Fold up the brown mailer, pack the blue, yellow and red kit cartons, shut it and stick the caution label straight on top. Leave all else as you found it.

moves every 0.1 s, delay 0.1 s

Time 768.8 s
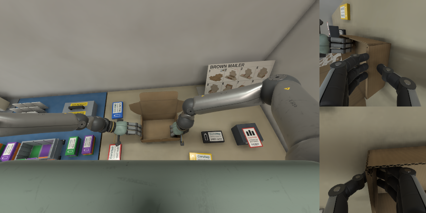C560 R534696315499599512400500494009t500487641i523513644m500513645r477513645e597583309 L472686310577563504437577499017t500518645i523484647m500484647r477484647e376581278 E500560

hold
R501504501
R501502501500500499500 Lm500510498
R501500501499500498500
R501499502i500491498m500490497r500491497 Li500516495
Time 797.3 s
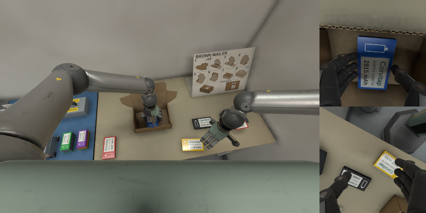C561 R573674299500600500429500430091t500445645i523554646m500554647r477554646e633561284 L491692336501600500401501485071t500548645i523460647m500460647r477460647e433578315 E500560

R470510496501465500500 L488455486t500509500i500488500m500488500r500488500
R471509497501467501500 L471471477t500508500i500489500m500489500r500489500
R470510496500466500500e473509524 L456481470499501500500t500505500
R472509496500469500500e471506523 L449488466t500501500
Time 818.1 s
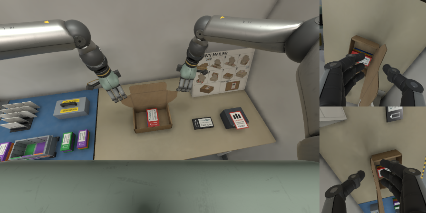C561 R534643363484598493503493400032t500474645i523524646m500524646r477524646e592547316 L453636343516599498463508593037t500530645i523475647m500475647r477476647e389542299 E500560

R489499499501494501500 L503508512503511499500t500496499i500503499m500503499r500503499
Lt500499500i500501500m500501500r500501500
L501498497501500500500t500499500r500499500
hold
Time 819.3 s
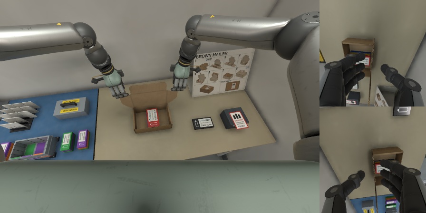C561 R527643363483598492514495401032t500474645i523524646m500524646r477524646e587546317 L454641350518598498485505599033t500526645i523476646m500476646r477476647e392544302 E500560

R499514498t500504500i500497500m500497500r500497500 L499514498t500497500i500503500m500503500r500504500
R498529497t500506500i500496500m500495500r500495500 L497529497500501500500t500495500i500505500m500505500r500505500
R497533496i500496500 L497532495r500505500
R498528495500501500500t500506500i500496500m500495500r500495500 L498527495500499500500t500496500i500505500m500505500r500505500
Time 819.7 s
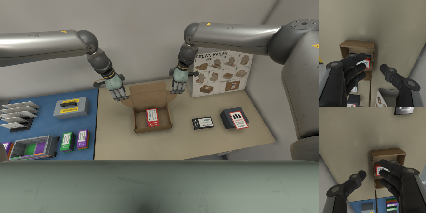C561 R526651363483598492514495401025t500478645i523521646m500521646r477521646e586550318 L453649350518598497486505599027t500523645i523479646m500479646r477480647e393547303 E500560

R499523492500507500500t500506500i500496500m500495500r500495500 L500523492500493501500t500496500i500505500m500505500r500505500
R501517490501515499500t500506500i500496500r500495500 L502518490500486501500t500496500r500505500
R501509487501524499500t500506500i500496500m500495500r500495500 L504510488500477501500t500496500i500505500m500505500r500505500
R500502486501531499500t500506500i500496500m500495500r500495500 L506502487500469502500t500496500i500505500m500505500r500505500e496507496
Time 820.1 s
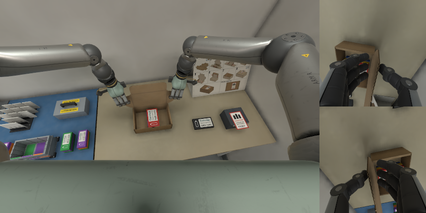C561 R526661359484599495498495400014t500484645i523517646m500516646r477515647e586557317 L453659347517598499471506595018t500519645i523484646m500484646r477485647e393553302 E500560

R498499487500533498500t500500499i500496500m500495500r500495500 L507499487500466502500t500496500i500505500m500505500r500505500e499504499
R496499487500534498500t500499499i500496500m500495500r500495500 L508498489500466501500t500498500i500505500m500505500r500505500
R494498488500534498500t500499499i500496500m500495500r500500499 L509499490500466501500t500501500i500505500m500505500r500501500
R492498489500534499500i500496500m500495500r500500499 L510498491499466502500i500505500m500505500
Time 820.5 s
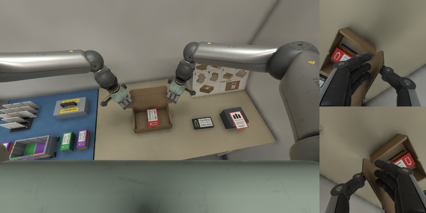C561 R525660355486599504450496414010t500482646i523512646m500510647r477512647e592562315 L455659342513599507428504569011t500518646i523489647m500489647r477489647e390556301 E500560

R491498490501534499500t500502499i500495500m500495500 L512498492499466502500i500505500m500505500r500500499
R490498491500534498500i500495500m500496500e488505503 L514499494500466501500t500496499i500500499m500500499r500503499
R488498492500534498500t500503499i500495500r500499500e482504505 L515499495500466501500t500490497i500501499m500501499r500505499
R487498493500534498500t500505499i500500499m500499500e478499507 L514499497499466501500t500486495i500502498m500502498r500507498
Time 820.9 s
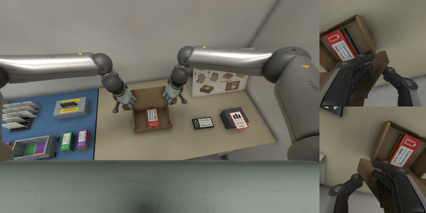C561 R521660351492599510413498450008t500479646i523507647m500505647r477514647e590565315 L460659340505599512403502524011t500522646i523493646m500493646r477489647e394559303 E500560

R486499495500534498500t500509497i500499499m500498499r500498499e475495508 L515499499499465501500t500485495i500503499m500503499e525504515
R487499496500532498500t500513495i500498498m500496498r500496498e473490508 L514498500500468502500i500503499m500503499e526498516
R491498497500520499500t500514494r500495498e481491506 L510498500500480501500e520496511
R497498498500507500500t500512496i500497499e493496502 L505498500500493500500t500492497i500502500m500502500r500503499
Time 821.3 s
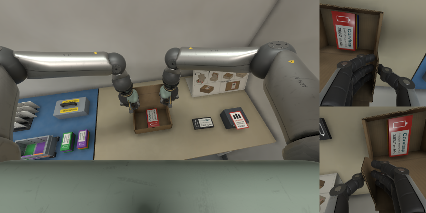C561 R516660349500599512400501495001t500484644i523505645m500503646r477511645e581563318 L465659340497599512403500477000t500514644i523496645m500496645r477495645e403560308 E500560

Rt500507498i500499500m500497499r500498500 Lm500503499
Rt500507497i500499500m500495498 Li500502499r500503499
Rt500507497i500499500 Li500503499
R500499499500498500500t500504499m500497499 L500498499500502500500t500495498i500501499m500502499r500502499
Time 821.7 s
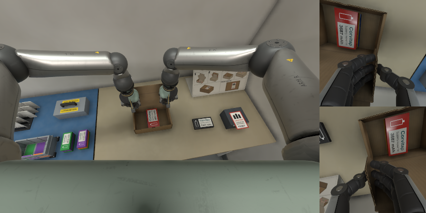C561 R516660349500599512400501498000t500486644i523504645m500503646r477509645e580562318 L465659340497599511404500474000t500513644i523496645m500496645r477495645e404559310 E500560

R502498499500494500500t500501500i500501500m500499500r500500499 L499498499500506500500t500499500i500500501m500501500r500499500
R504496500500488501500t500499500m500501500r500501500 L497496499500512500500t500501500i500499500m500499500
R506492501500481501500i500502500m500501500r500502500 L494492499501519499500i500499500r500499500
R509485501500475501500t500499499i500502500m500502500 L492485499501525499500t500501499i500498500m500498500r500498500
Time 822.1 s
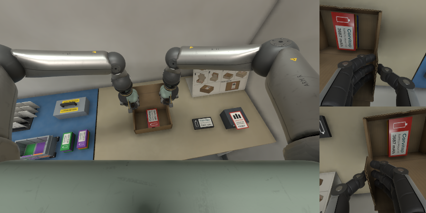C561 R517659350498599512401500485002t500484645i523504645m500504646r477509645e581561318 L464658340499599512401500487002t500515644i523496645m500496645r477495645e403559309 E500560

R511474501500470501500i500502500m500502500r500502500 L489474498500530499500m500498500
R514467501500472502500t500497499i500505500m500505500r500505500 L487467498500528498500t500503499i500495500m500495500r500495500
R515468499499481503500t500492500i500512501m500511500r500509501e521477495 L487469496500519498500t500509500i500488501m500488501r500489501
R516475500496494505500t500488500i500516501m500514500r500513501 L486475496498506495500t500512501i500485501m500484501r500485501
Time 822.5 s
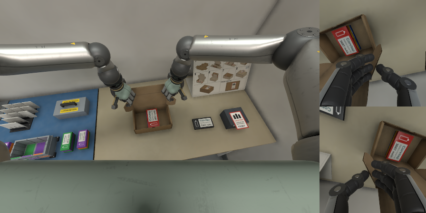C561 R522648351491599510415498447007t500483644i523507645m500507646r477512645e590554316 L459647339506599511404503527007t500517643i523493645m500492645r477491645e394552303 E500560

R517487504492509511500t500487501i500517502m500515501r500514502 L483487499495491487500t500514501i500484501m500483501r500484501
R519496508487521516500t500487501i500516502m500517501r500514501 L479496503492479481500t500514501i500484501m500485501r500485501
R519500510483529519500t500489501i500513501m500515501r500512501 L478499505490471477500t500512500i500486500m500487500r500487500
R517500511481532520500t500493500m500511500r500507500 L481499505488468476500t500508500m500491500
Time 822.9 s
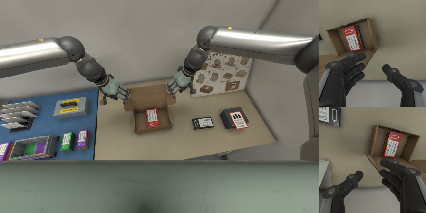C561 R529643353473596499410475465038t500469645i523526647m500525647r477528647e603553312 L452642340526596506404526508040t500531645i523474647m500474646r477474647e381552292 E500560

R514500509481532519500t500497500 L484500505487468476500t500503500i500495500m500495500e479511470
R511500509480531518500t500500499 L487501506486469477500r500498500e484510473
R506501509479529516500t500501500 L492501507485472479500t500499500e491511484
R502504508478526513500 L496504507483474481500
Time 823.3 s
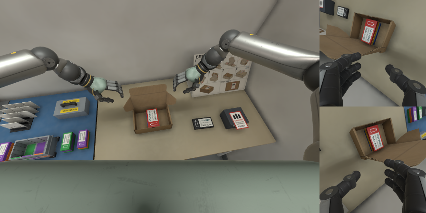C561 R534643358445583492417447520050t500465645i523533647m500533647r477533647e613562304 L446642343555583507426553458051t500536645i523468647m500467646r477467646e370556277 E500560

R500508509477525511500 L498509508481474483500
R498513508476525509500 L499514508479475484500
R497516508474525508500 L500516508477475484500t500499500
R496519507471525507500 L502519508475475485500
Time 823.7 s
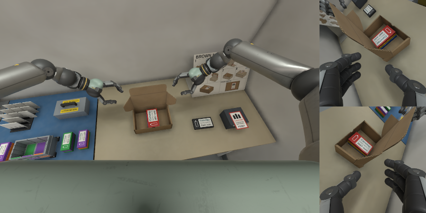C561 R533648362429569489443452567050t500465645i523533647m500533647r477533647e612572303 L445647347572569509464548420051t500536645i523467647m500467646r477467646e369563274 E500560

R495522507469525506500 L504522508473475485500
R495519506474521505500 L504519507476479487500
R497510502486511503500 L502510503487489493500
hold
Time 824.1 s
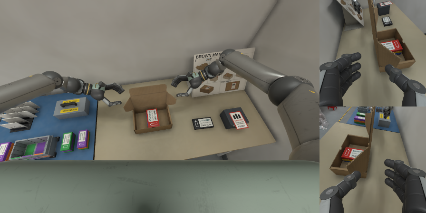C561 R531656365419557488474483595050t500465645i523533647m500533647r477533647e602582304 L446655350581557511502517401050t500535645i523467647m500467646r477467646e373573275 E500560

hold
hold
L501499499
hold
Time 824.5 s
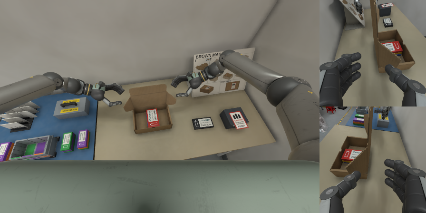C561 R531656365419557488474483595050t500465645i523533647m500533647r477533647e602582305 L446655351581557512502517402050t500535645i523467647m500467646r477467646e373574275 E500560

hold
R500498498
hold
hold
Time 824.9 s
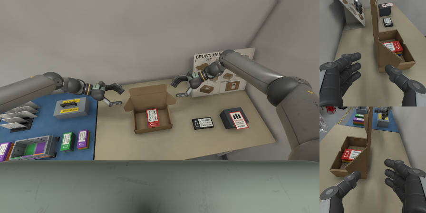C561 R531656365419557488474483595050t500465645i523533647m500533647r477533647e602582304 L446655351581557512502517402050t500535645i523467647m500467646r477467646e373573275 E500560

hold
R486503495500499500500t500501500i500499500m500499500r500499500 L515501497500498501500i500501500m500501500r500501500
R473505491500498500500t500505500i500495500m500495500r500495500 L529503495500497501500t500496500i500505500m500504500r500504500e503505503
R473504485 L530502490t500495500m500505500r500505500e502504503
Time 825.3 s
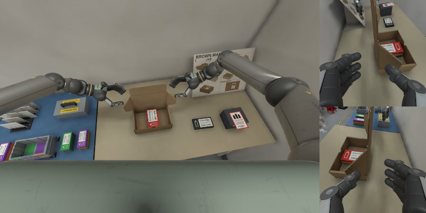C561 R526657364419557487473483595049t500466645i523532647m500533647r477533647e601583305 L451656350581558513503517402050t500535645i523468647m500468646r477467646e373574275 E500560

R481501481t500505500i500495500m500495500r500495500e507509492 L524500487i500505500m500505500r500505500
R485499482t500505500i500495500m500495500r500495500 L522499488t500496500i500505500m500505500r500505500
R484498486t500505500i500495500m500495500r500495500 L522498492t500496500i500505500m500505500r500505500
R482499490t500504500i500495500m500495500r500495500 L520499497t500496500i500505500m500505500r500505500
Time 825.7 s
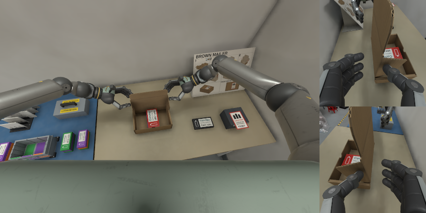C561 R519658358420558487472483595037t500472645i523526647m500527647r477527647e603586302 L460656346580558514504517402039t500530644i523474647m500474646r477473646e373575275 E500560

R483500494t500504501i500495500m500495500r500495500 L516500500t500501500i500505500m500505500r500505500
R487500497t500501501i500495500m500495500r500495500 L511501501t500502501i500505500m500505500r500504500
R489499498t500498501i500495500m500495500r500495500 L511500502i500505500m500505500r500504500
R491499499t500498500i500495500m500495500r500495500 L509500502i500499500m500505500r500504500
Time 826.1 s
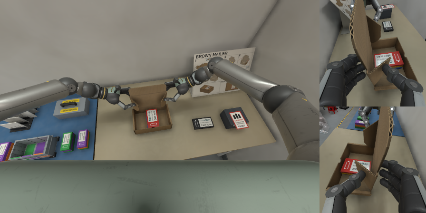C561 R513658356420558486472483595028t500476645i523521647m500521647r477521647e602588301 L466656346581558513504517402032t500529645i523479647m500479646r477478646e375576277 E500560

R493499500i500495500m500495500r500495500 L507499502i500499500m500505500r500504500
R494499501i500494500m500495500r500495500 L506499502m500505500r500504500
R494499501i500499500m500495500r500495500 L505499503m500505500r500504500
R495500501m500494500r500494500 L504500503m500505500r500504500
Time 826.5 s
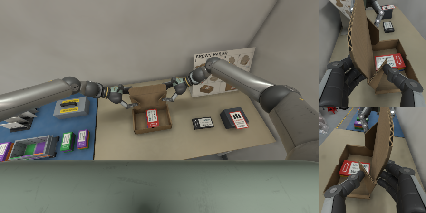C561 R510658356419558487472483595024t500474645i523516647m500515647r477515647e600589302 L469656348581558513504517402028t500530645i523479647m500485646r477483646e376578278 E500560

R496500502m500494500r500494500 L503500503m500505500r500504500
R497499502m500494500r500494500 L503500502m500499500r500504500
R498499502m500494500r500494500 L502500502m500499500r500504500
R499499501m500499500r500494500 Lr500505500
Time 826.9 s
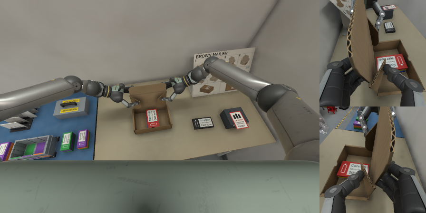C561 R508658357419558487472483595018t500473645i523516647m500509647r477509647e598589303 L470656349581558513504517402026t500530645i523479647m500487647r477487646e378578280 E500560

Rt500505499i500497499m500498499r500498499 L501499500r500505500
Rt500510497i500494498m500496497r500498498 Lr500505500
Rt500514496i500492498m500493497r500497497 Lr500505500
Ri500494498m500493497 Lt500497499i500502499m500502499r500500499
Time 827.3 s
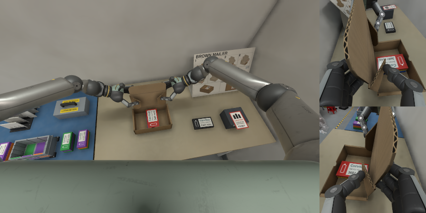C561 R508658358419558487472483595015t500476644i523514646m500508647r477505646e598589303 L470656350581558513504517402026t500531645i523479647m500487647r477493647e378578280 E500560

Ri500494498m500492497r500497499 Lt500491498i500504499m500504499r500502499
Ri500494498m500492497r500497499 Lt500489497i500505498m500505498r500502498
Ri500494498m500492497 Lt500494498i500502499m500502499r500501499
Rt500506499m500493498r500497500 Lt500495499i500501500m500502499r500502499
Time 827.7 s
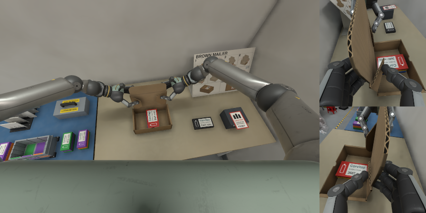C561 R508658358419557487472483595004t500483643i523510645m500505645r477501644e598589303 L470656349581558514504517402019t500526644i523482645m500489646r477494646e378578280 E500560

Ri500495499 Lt500496499i500501500m500503499r500503499
Rt500507498 Lt500495499
Rt500508497i500494498m500493497r500497499 Lt500494499i500503500m500505499r500504499
Ri500494498m500492497 Lt500494499r500504499
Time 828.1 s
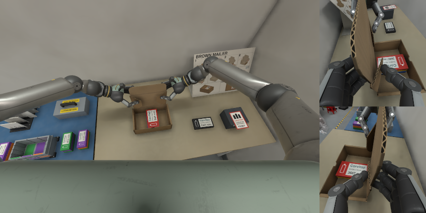C561 R508658358419557487472483595004t500482644i523509645m500504646r477500644e598589303 L470656349581558514504517402016t500524644i523484645m500490645r477495645e378578280 E500560

L500498498t500494499i500503500m500505499r500504499
Rr500497499 Lt500493499i500503500m500505499r500505499
Lm500506498r500505498
R501499498 L500499499t500493498i500503499m500506498r500506498
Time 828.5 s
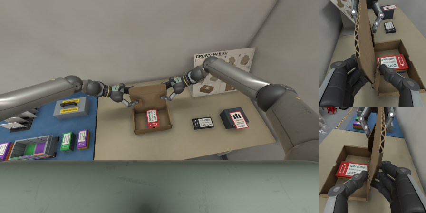C561 R508658358419557487472483595004t500482644i523509645m500503646r477499644e598589303 L470656349581558514504517402012t500521644i523486645m500492646r477497645e378578280 E500560

Lt500493498i500504499m500507498r500506498
hold
Lt500494498r500505498
Rt500509497i500496499r500496498 Lt500493498i500503499m500506498r500505498
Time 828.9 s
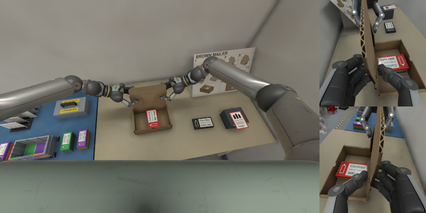C561 R508658357419557487472483595004t500482644i523508646m500503646r477499645e598589303 L470656350581558514504517402005t500518644i523490645m500496645r477501645e378578280 E500560

Li500503500
Lr500505499
hold
Lt500493498i500503499m500506498
Lt500492498r500505498
Li500503499m500506498
Rm500493498r500495498
Li500504498m500507497r500506497
L502499498
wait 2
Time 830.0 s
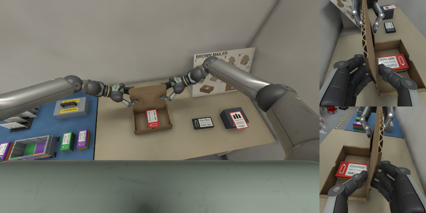C561 R508658358419557487472483595003t500482644i523508646m500503647r477499645e598589303 L470656349581558514504517402004t500519644i523491645m500497646r477502645e378578280 E500560

Rt500510497i500496499r500494497
hold
R502499500t500505498i500498499m500497498r500497498 L501500499t500496499i500502500m500503499r500503499
Rt500500499i500500499m500500501r500501500 L500500500499500499500t500499500i500500501m500501500r500501500
R504499501t500499500i500501500m500501500 L498500500t500501500i500499500m500499500r500499500
R507499500i500501500m500501500r500501500 L496500499500500500500
R510498499t500499500i500501500m500501499r500501500 L492500497t500501499i500499499m500499499r500499499
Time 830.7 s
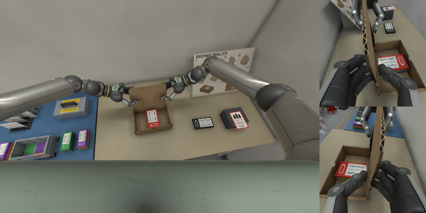C561 R508658358419558487472483595006t500480644i523509646m500504647r477500645e598589304 L470656350581557513504516401006t500520645i523490646m500496646r477501646e378578280 E500560

R512498498i500501500r500502500 L490498495t500501499i500499499m500499499r500499499
R516498499t500496499i500505499m500505499r500506500 L484498494t500504500i500495500m500495500r500494500
R523498502t500491499i500512499m500513499r500514500 L477498495t500508500i500489500m500486500r500486500
R528499504t500486499i500516499m500522499r500516500 L472497496t500510500i500488501m500482500r500483500
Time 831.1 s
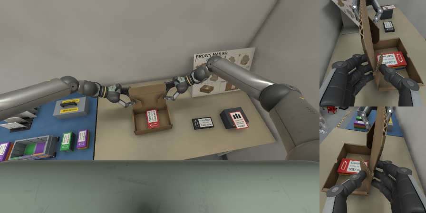C561 R513658358419558487472483595012t500477645i523512646m500507647r477503645e600588303 L465656348581557513504517401013t500523645i523487645m500493646r477498645e376577277 E500560

R529499505t500490501i500512501m500516500r500519502 L473496497499500500500t500507500i500492501m500487500r500484501
R526501503505496501500t500496501i500506501 L479484497495496503500t500502500i500497501r500488501
R520503501514490502500t500501501r500509501 L490463498489491508500t500498500e490475495
R514506497522484503500 L499457498487490511500t500497500
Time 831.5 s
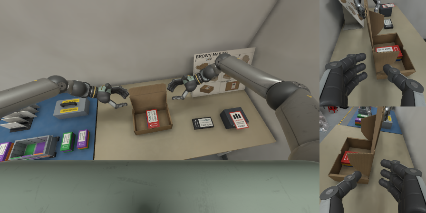C561 R526658361419557487470480593041t500466645i523526646m500525646r477521646e603585303 L454653347580559513507513401036t500531645i523477646m500477646r477480646e372573273 E500560

R512508495528479504500t500503500 L506467499491493511500t500496500
R510510494532477504500t500503500 L515481500495497510500
R508511494533476504500t500503500e505491501 L525489503498500508500t500496500
R507513493533475504500t500504500 L531493504499500507500
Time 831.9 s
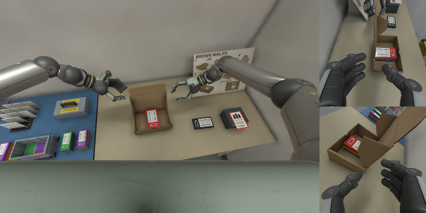C561 R531662360420559486448445566039t500469645i523526646m500525646r477525647e606582303 L455640347568572513517501401033t500528645i523477646m500477646r477477646e370565275 E500560

R507514491533476505500 L531496504499500506500
R506516489530478504500 L530497504500500505500
R505518486526481503500 L529498502500500504500
R502520485518487502500 L526498502499500503500
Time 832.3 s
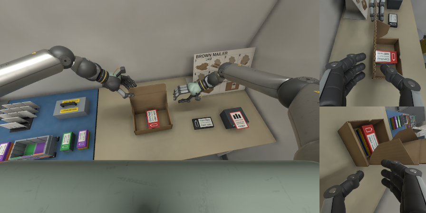C561 R534668356422561486438422511035t500472645i523526646m500525646r477526647e608580302 L468638349561578512517502401031t500525645i523477646m500477646r477477646e377566284 E500560

R498522482508494501500 L523499503500500502500
R490524479 L516499502e512498514
R483528473501500500500 L506499500500500501500e506497507
R483523476 L500499498
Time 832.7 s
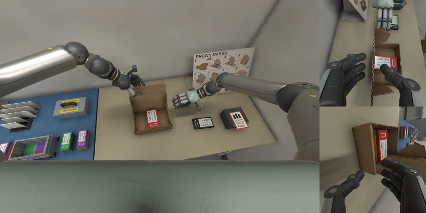C561 R532678349422561487439421490035t500473645i523526646m500525646r477526647e609584299 L477638351558581511516502401031t500525645i523477646m500477646r477477646e382566291 E500560

R491510488
hold
R500499499
hold
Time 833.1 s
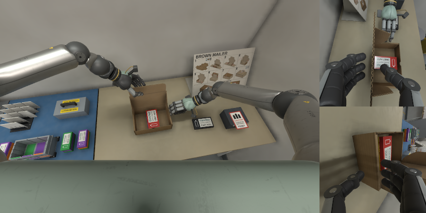C561 R528685343422562487439421490035t500473645i523526646m500525646r477526647e609589297 L478638351558581511517502401031t500525645i523477646m500477646r477477646e383566292 E500560

R500499499
hold
R499499500
L500499499
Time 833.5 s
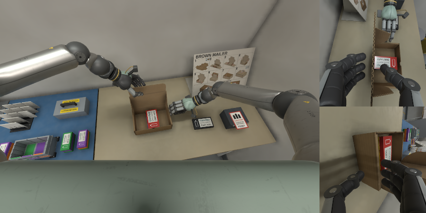C561 R528685343422562487439421490035t500473645i523526646m500525646r477526647e609589297 L478638351558581511516502401031t500525645i523477646m500477646r477477646e383566292 E500560

hold
hold
hold
R498501495500499500500 L499500497498499499500t500497500i500503500m500502500r500503500
R496504492500498500500 L497501496497498499500t500495500i500505500m500504500r500504500
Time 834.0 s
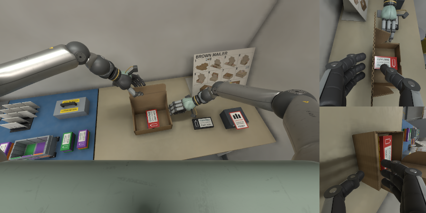C561 R528685343422562487439421490035t500473645i523526646m500525646r477526647e608589297 L478638351558581511517501401030t500525645i523477646m500477646r477477646e383566292 E500560

R497506494500498500500 L497501496497499499500r500504500
R498507497 L498500496498499500500t500495500i500505500m500504500r500504500
R499508499 L499500497500499500500t500495500i500505500m500504500r500504500
R500507499 L500499497502500500500t500495500i500505500m500504500r500504500
